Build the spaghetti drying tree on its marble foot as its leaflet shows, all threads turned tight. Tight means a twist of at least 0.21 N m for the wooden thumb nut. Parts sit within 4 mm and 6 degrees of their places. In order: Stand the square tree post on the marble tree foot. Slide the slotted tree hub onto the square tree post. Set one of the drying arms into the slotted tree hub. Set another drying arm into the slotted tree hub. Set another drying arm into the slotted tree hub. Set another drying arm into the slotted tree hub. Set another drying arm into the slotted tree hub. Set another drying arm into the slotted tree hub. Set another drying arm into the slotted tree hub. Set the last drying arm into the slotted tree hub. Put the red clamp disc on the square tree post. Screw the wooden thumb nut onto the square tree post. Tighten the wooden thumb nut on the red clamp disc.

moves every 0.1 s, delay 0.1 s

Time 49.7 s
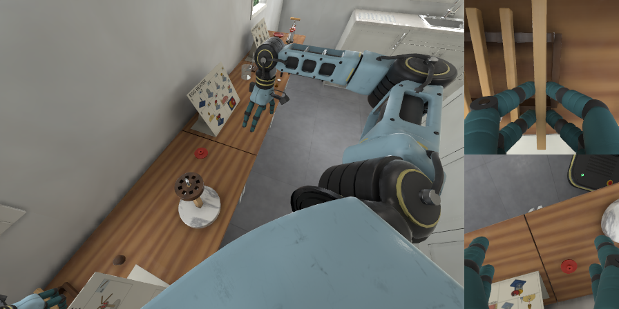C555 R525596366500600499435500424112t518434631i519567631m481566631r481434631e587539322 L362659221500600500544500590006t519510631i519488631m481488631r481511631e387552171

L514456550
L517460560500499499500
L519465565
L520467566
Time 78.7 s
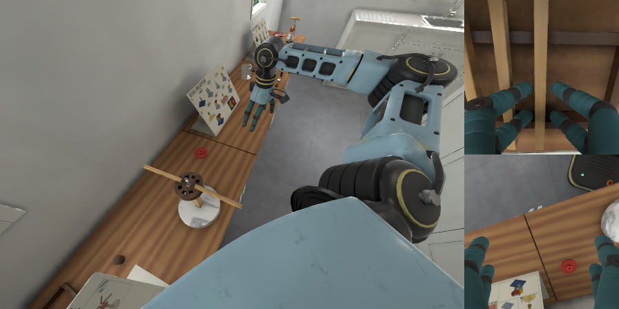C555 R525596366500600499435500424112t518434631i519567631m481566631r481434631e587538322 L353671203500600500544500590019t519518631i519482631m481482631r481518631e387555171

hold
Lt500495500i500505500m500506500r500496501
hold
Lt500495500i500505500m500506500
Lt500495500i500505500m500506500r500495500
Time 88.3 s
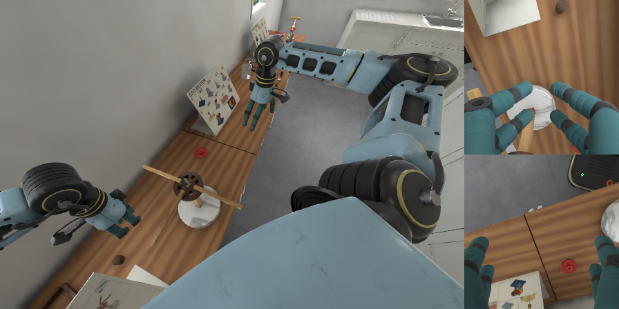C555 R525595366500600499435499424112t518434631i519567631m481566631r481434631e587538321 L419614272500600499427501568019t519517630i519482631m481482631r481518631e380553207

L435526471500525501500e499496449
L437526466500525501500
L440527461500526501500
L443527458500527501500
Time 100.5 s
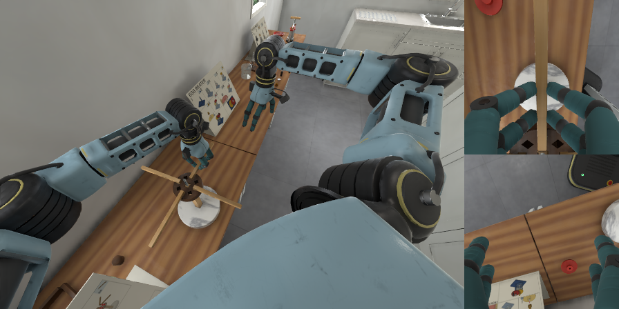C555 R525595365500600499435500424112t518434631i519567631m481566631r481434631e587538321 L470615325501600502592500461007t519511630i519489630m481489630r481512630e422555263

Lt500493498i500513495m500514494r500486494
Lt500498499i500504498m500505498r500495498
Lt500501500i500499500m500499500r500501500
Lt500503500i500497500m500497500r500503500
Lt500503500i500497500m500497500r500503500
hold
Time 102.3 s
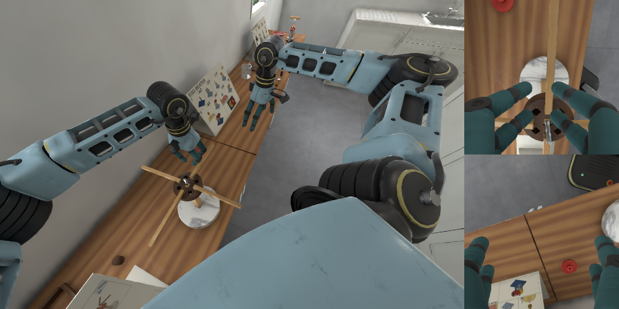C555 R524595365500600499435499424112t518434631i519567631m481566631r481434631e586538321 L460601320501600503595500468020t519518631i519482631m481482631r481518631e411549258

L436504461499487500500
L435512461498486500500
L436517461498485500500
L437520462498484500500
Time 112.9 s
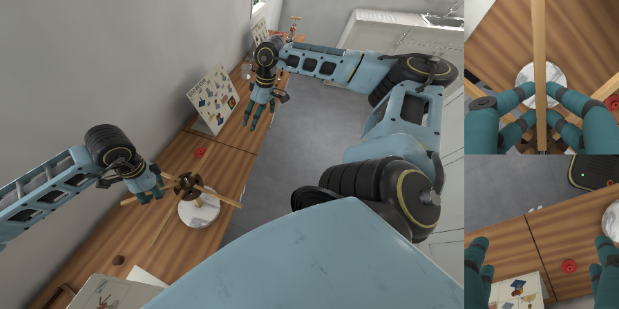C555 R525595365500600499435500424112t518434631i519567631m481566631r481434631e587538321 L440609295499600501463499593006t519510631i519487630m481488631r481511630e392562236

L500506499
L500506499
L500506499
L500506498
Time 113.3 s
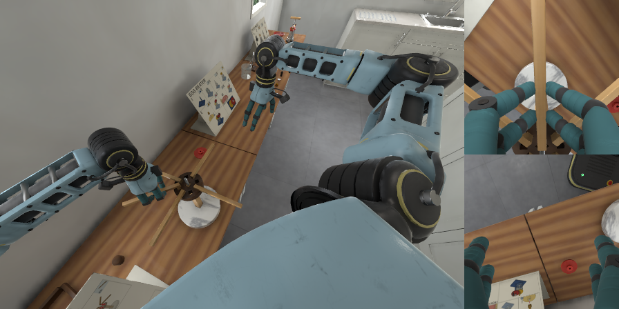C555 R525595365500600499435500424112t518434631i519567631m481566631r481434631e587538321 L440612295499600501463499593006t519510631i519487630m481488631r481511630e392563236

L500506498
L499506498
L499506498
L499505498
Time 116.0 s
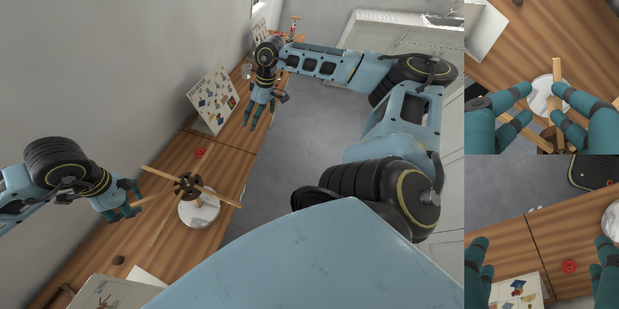C555 R525595365500600499435499424112t518434631i519567631m481566631r481434631e587538321 L424603278499600502472498596020t519518631i519482631m481482631r481518631e381557211

L449505443499511500500
L449509443499512500500
L449513443498512500500
L450517443499512501500
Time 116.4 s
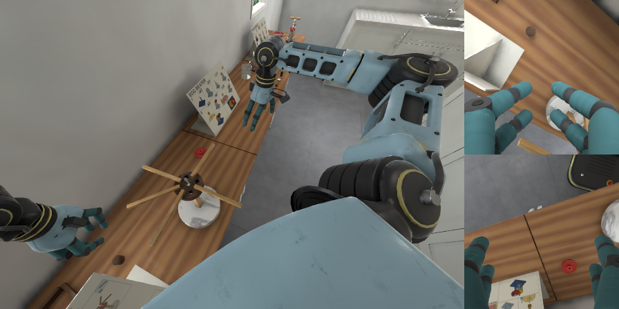C555 R525595366500600499435499424112t518434631i519567631m481566631r481434631e587538321 L407605259500600502485498599020t519518631i519482631m481482631r481518631e382552183

L451520444499512501500
L451523446499512501500
L452525447499513501500
L453527447499513501500
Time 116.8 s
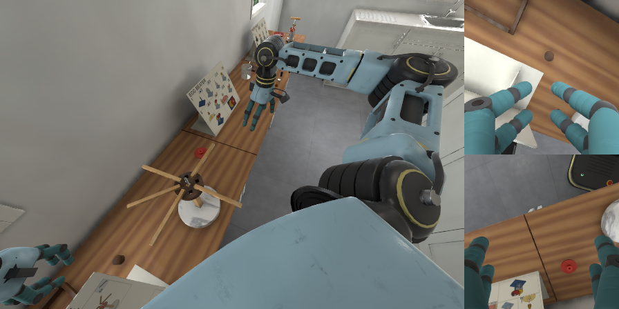C555 R525595366500600499435499424112t518434631i519567631m481566631r481434631e587538322 L390613241500600501500499600020t519518631i519482631m481482631r481518631e391544163

L453529447500513501500e522486472
L454530448500513500500
L454532449500512500500
L455533449499512501500
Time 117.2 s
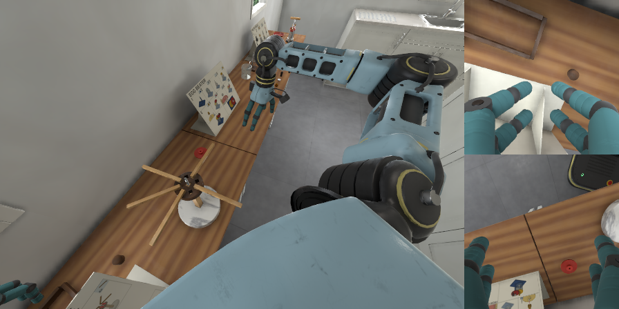C555 R525595366500600499435500424112t518434631i519567631m481566631r481434631e587538322 L373623223500600501515499599020t519518631i519482631m481482631r481518631e397540154

L455534450499512501500
L455535450499512501500
L456536451500511501500
L457537451500510501500
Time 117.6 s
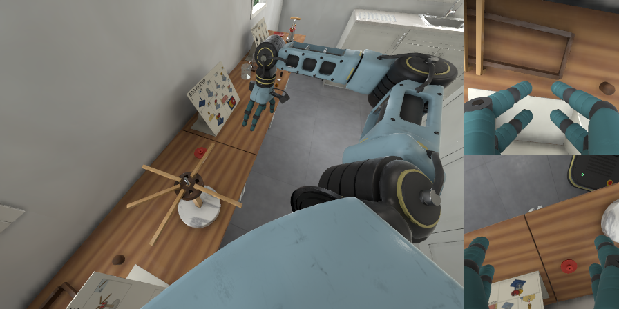C555 R525595366500600499435500424112t518434631i519567631m481566631r481434631e587538322 L358635206501600500529500596020t519518631i519482631m481482631r481518631e397540155

L458536453500510501500
L461534456500509501500
L465531461500507501500
L470527467500506502500
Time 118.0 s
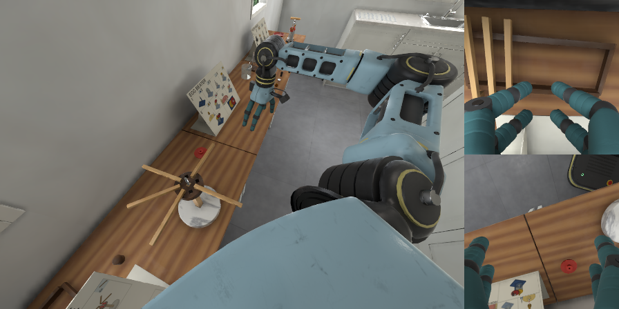C555 R525595366500600499435500424112t518434631i519567631m481566631r481434631e587538322 L343647189501600500540499592020t519518631i519482631m481482631r481518631e393545159

L475523474500504502500
L484515483
L493507492499501501500
L499502499
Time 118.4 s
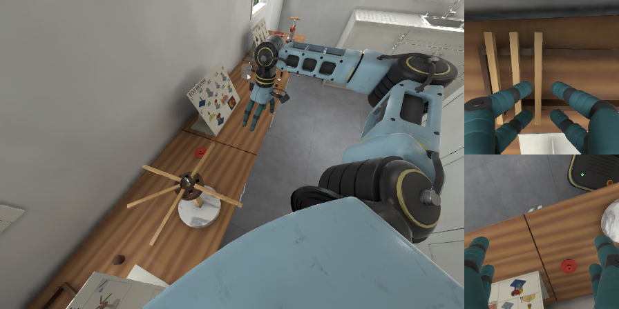C555 R525595366500600499435500424112t518434631i519567631m481566631r481434631e587538322 L335655180500600500544500590020t519518631i519482631m481482631r481518631e390549164

L501500501
hold
hold
hold
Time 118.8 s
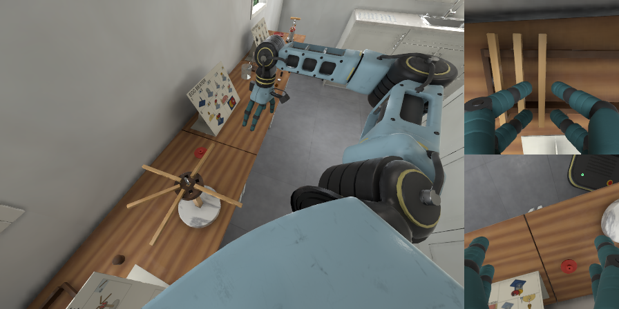C555 R525595366500600499435500424112t518434631i519567631m481566631r481434631e587538322 L335655180500600500544501590020t519518631i519482631m481482631r481518631e390549164

L501500501
L502500501
hold
hold
L502499500
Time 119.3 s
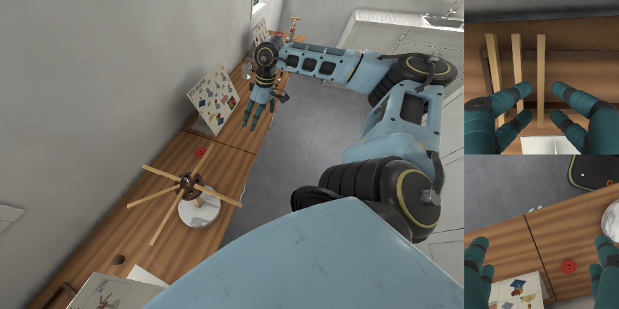C555 R525595366500600499435500424112t518434631i519567631m481566631r481434631e587538322 L335655181499600500544501590020t519518631i519482631m481482631r481518631e390549164

hold
L501499500
L503502499
L508509496501500500500
L513518493
L514528492
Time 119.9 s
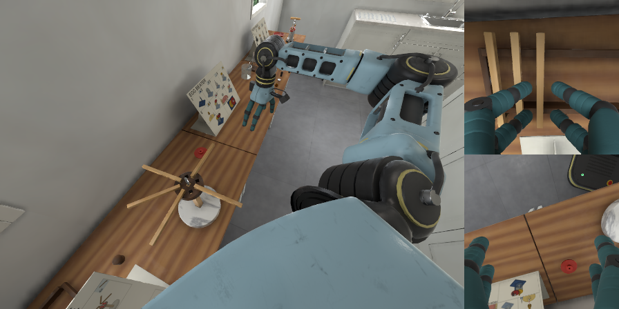C555 R525595366500600499435500424112t518434631i519567631m481566631r481434631e587538322 L337657180499600500544500590020t519518631i519482631m481482631r481518631e390550164

L512533493500500499500
L508532495
L505525498
L503514499
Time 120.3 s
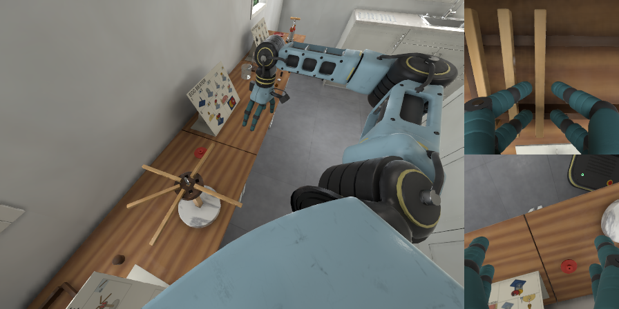C555 R525595366500600499435500424112t518434631i519567631m481566631r481434631e587538322 L340668178501600500544499590020t519518631i519482631m481482631r481518631e388555168

L502506499
hold
hold
hold
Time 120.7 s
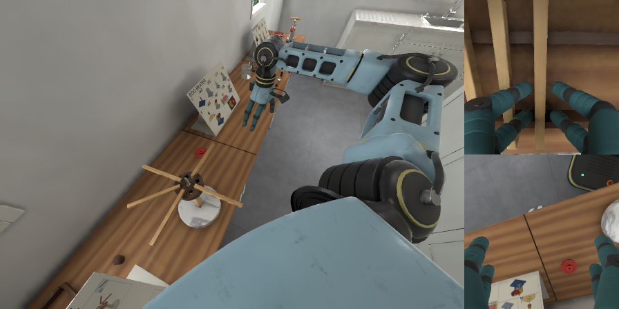C555 R525595366500600499435500424112t518434631i519567631m481566631r481434631e587538322 L341670178500600500544500590020t519518631i519482631m481482631r481518631e388556169

Lt500495500i500505500m500504501r500494500
hold
Lt500495500m500504500
Lt500495500i500505500m500505500r500494500
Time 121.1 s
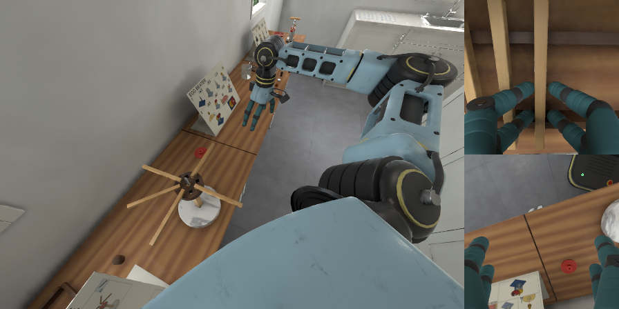C555 R525595366500600499435500424112t518434631i519567631m481566631r481434631e587538322 L341670178500600500544500590012t519514631i519486631m481485631r481513631e388556169

Lt500495500i500505500m500506500r500494500
Lt500499500i500500501m500503500r500497500
Lt500496498i500507497m500507497r500493497
Lt500491495i500515493m500514493r500486492
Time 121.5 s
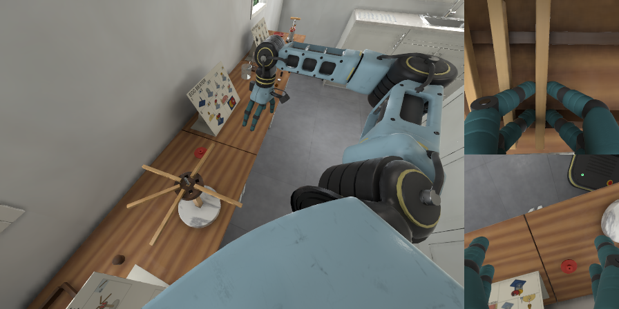C555 R525595366500600499435500424112t518434631i519567631m481566631r481434631e587538322 L340670178500600500544500590009t519512632i519487632m481486632r481511632e388556169

Lt500487493i500520489m500520489r500480489
Lt500488494i500519490m500519490
L501494500i500518491
L501484500m500518491
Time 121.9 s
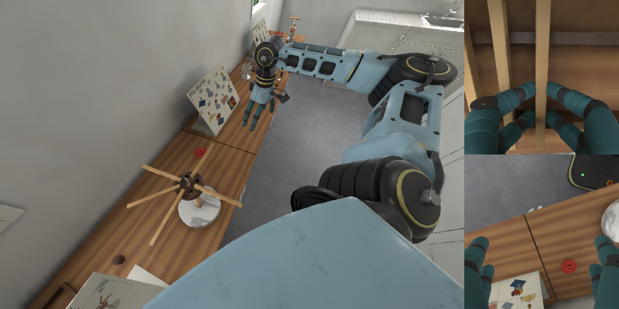C555 R525595366500600499435500424112t518434631i519567631m481566631r481434631e587538322 L341670178500600500544500590006t519511630i519488630m481488631r481510631e388556169

L502472502
L505462506500502500500
L511457517501505500500
L519458533501510500500
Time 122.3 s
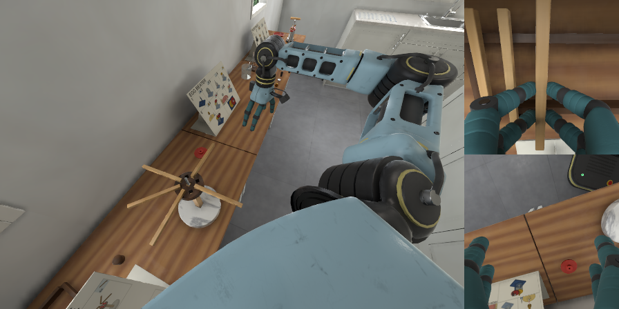C555 R525595366500600499435500424112t518434631i519567631m481566631r481434631e587538322 L342659181500600500546500589006t519511630i519488630m481488631r481510631e391548162

L525461548500513500500e512483482
L530464556500516500500
L531465560500518500500
L532466560500519499500
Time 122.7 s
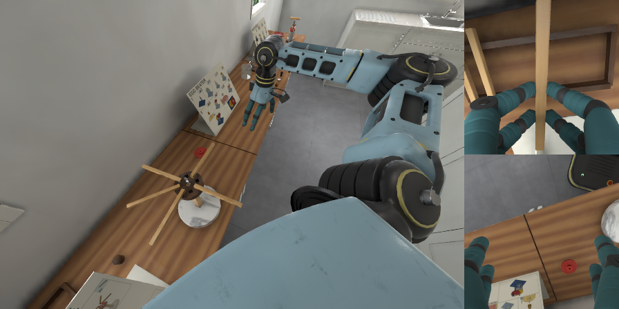C555 R525595366500600499435500424112t518434631i519567631m481566631r481434631e587538322 L351646198499600500561500580006t519511630i519488630m481488631r481510631e395543157

L533467561500520499500
L534467561500521499500
L536468560500523499500
L538468559500524499500
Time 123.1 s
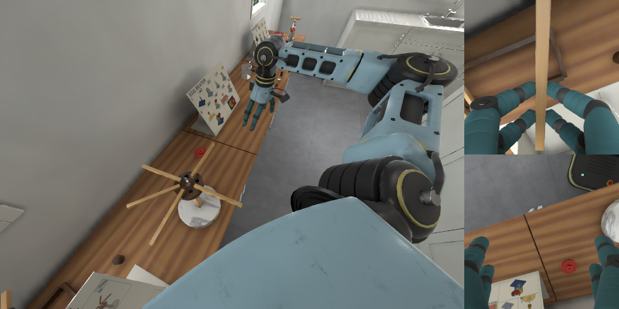C555 R525595366500600499435500424112t518434631i519567631m481566631r481434631e587538322 L362635219499600500578501562006t519511630i519488630m481488631r481510631e393543159

L540469557500524499500
L543469555500524500500
L545470553501525500500
L548470552501526499500
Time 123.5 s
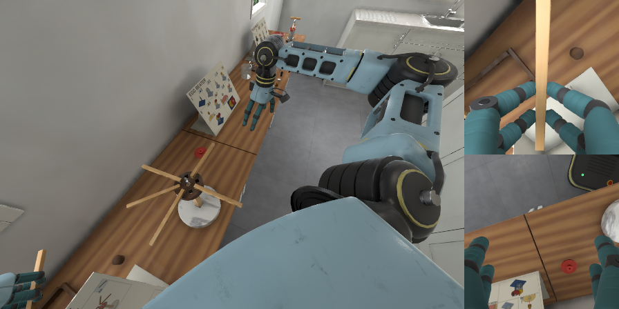C555 R525595366500600499435500424112t518434631i519567631m481566631r481434631e587538321 L376624238499600500593501537006t519511630i519488630m481488631r481510631e389547166

L550471549500526499500e482512537
L551472548500526500500
L553472546500526500500
L555473544500526500500
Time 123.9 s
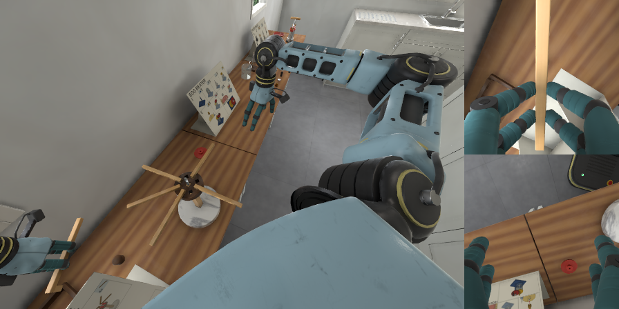C555 R525595366500600499435500424112t518434631i519567631m481566631r481434631e587538321 L393615256499600500600501506006t519511630i519488630m481488631r481510631e383552180

L556473542500526499500
L558474541500527499500
L559475540500527499500e499503568
L560475539500526500500e504498570
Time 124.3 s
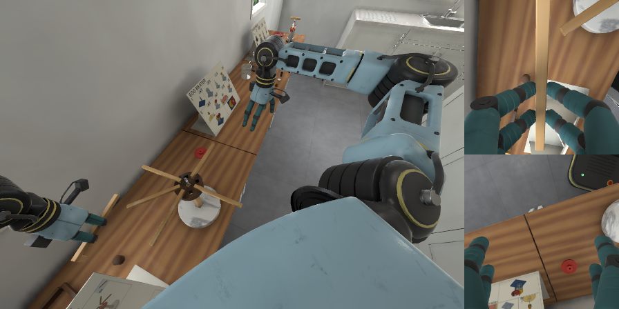C555 R525595366500600499435500424112t518434631i519567631m481566631r481434631e587538321 L413606270499600500597500475006t519511630i519488630m481488631r481510631e380555202

L561475537501525500500
L561476536501525500500
L562477535501525499500
L563478535500524499500
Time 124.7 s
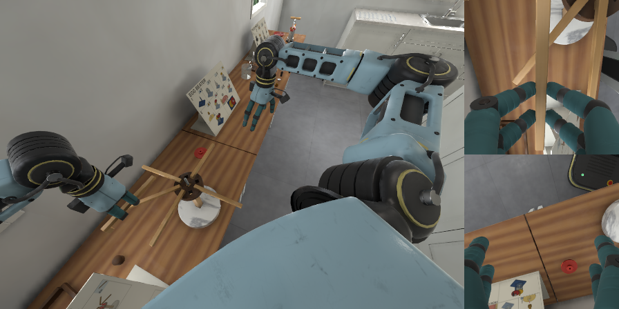C555 R525595366500600499435500424112t518434631i519567631m481566631r481434631e587538321 L433597284499600500585501447006t519511630i519488630m481488631r481510631e385553226

L563479535500523499500
L564481535501522499500t500489496e542481560
L564485536501522499500e545477554
L564490536501521499500
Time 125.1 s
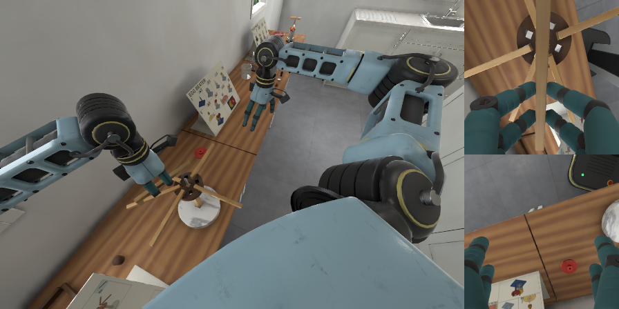C555 R525595365500600499435500424112t518434631i519567631m481566631r481434631e587538321 L455591296499600499567500426006t519511630i519488630m481488631r481510631e399548247

L564498536501520499500
L562508535501518499500
L554520531502516499500
L541532523502514499500
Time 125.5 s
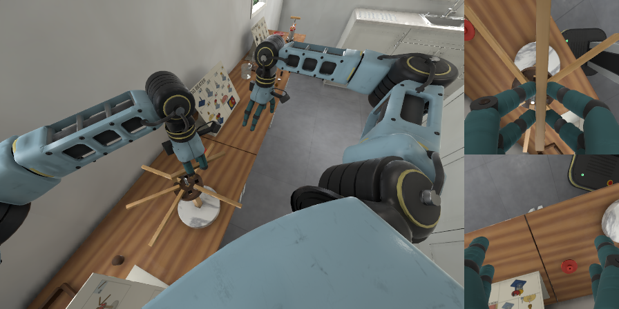C555 R525595365500600499435500424112t518434631i519567631m481566631r481434631e587538321 L477592309499600498549499413006t519511631i519488630m481488631r481510631e418545261

L525539514502511499500
L511539506
L502530502502503499500
L499518499
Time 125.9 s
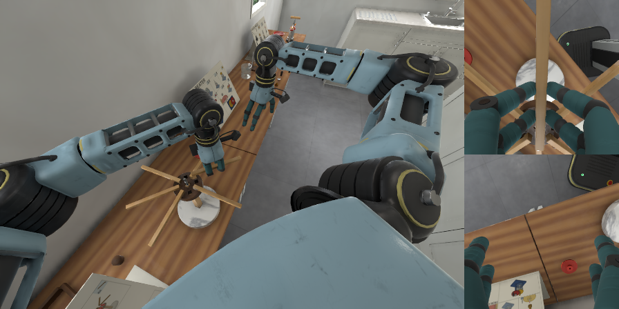C555 R524595365500600499435500424112t518434631i519567631m481566631r481434631e586538321 L483605313499600499540500408006t519511631i519488630m481488631r481510631e424550264

hold
hold
hold
hold
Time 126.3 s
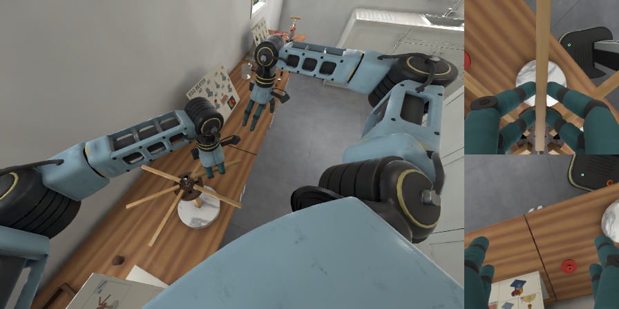C555 R525595365500600499435499424112t518434631i519567631m481566631r481434631e586538321 L483607313499600500540500408006t519511631i519488630m481488631r481510631e424551264

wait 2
L498499498
L498499497
L498499497
hold
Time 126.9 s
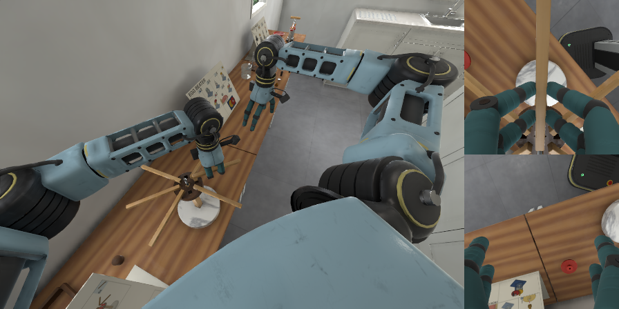C555 R524595365500600499435500424112t518434631i519567631m481566631r481434631e587538321 L483607313500600500540501408006t519511631i519488630m481488631r481510631e423551264

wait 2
L500500499
L499500500500499498500
L499502500499498497500
L499504500
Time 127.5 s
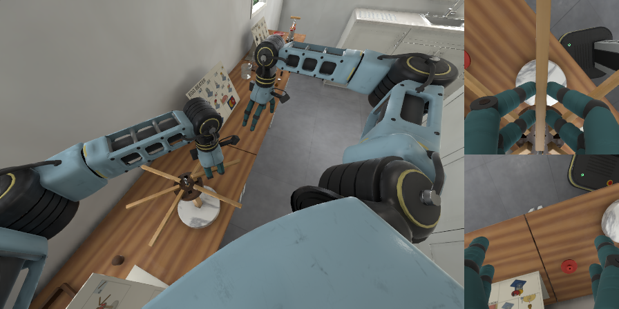C555 R524595365500600499435499424112t518434631i519567631m481566631r481434631e586538321 L483607313501600500540500408006t519511631i519488630m481488631r481510631e423552263

L499505499500499499500
L499505499
L500505498
L500506498
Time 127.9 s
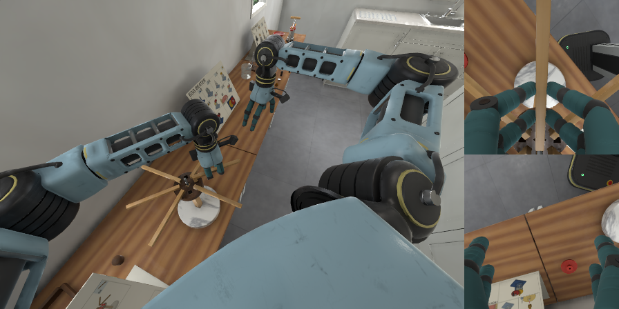C555 R525595365500600499435500424112t518434631i519567631m481566631r481434631e587538321 L482609313502600500541499409006t519511631i519488630m481488631r481510631e423553263

L500506498
L500506498
L499506498
L499506498
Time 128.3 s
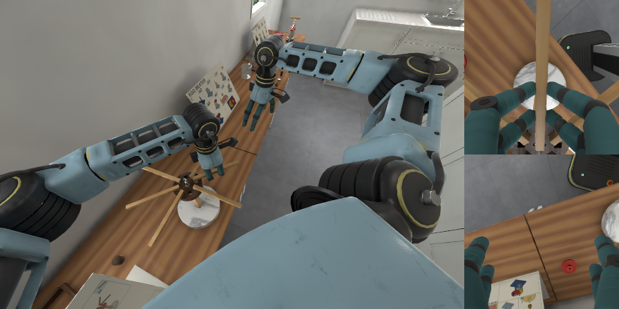C555 R525595365500600499435500424112t518434631i519567631m481566631r481434631e587538321 L483611313502600500541499409006t519511631i519488630m481488631r481510631e423554263

L499506498
L500506499
L500506499
L500506499
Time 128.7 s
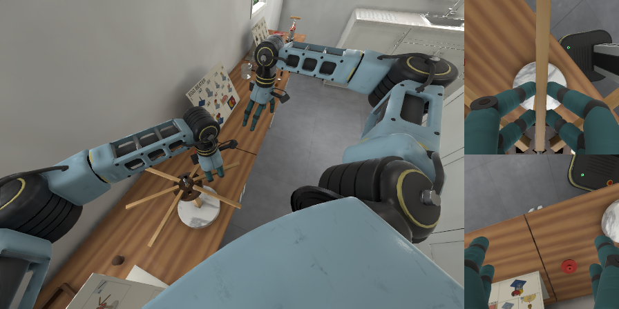C555 R525595365500600499435500424112t518434631i519567631m481566631r481434631e587538321 L483613313502600500541499409006t519511631i519488630m481488631r481510631e423555263

L500504498
hold
hold
L499500498
